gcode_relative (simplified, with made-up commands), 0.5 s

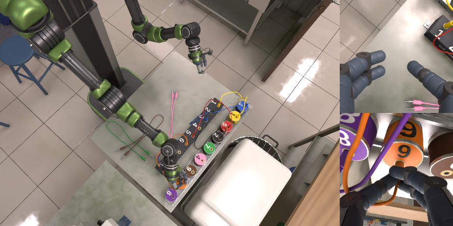R 860 -260 104, 54 -1 -84, -26 95 -18, 0, tips 0 -7 144, 12 -1 144, -12 8 147. L 553 282 184, 37 18 -91, 57 -82 7, 29, tips 0 24 145, 12 -23 147, -12 -22 146. Base. Camera 856 -362 1369, -21 26 -94, 76 65 1

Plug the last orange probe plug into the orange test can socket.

T1 G91 G1 X1.4 Y-0.4 Z22.5
T1 M100 (thumb) 0.0 -8.2 6.0
T1 M100 (index) 0.0 8.1 4.3
T1 M100 (middle) 0.0 7.3 4.2
T2 G91 G1 X1.1 Y0.0 Z-0.6 A0.0 B0.0 C0.0 S29.6
